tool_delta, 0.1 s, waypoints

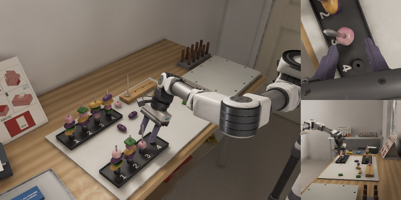R 18 735 791, -33 91 -27, -64 0 77, 45. Base. Camera 1643, 3 58 81, 100 -5 0

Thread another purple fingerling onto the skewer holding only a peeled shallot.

R485530489486500531500 B500500500
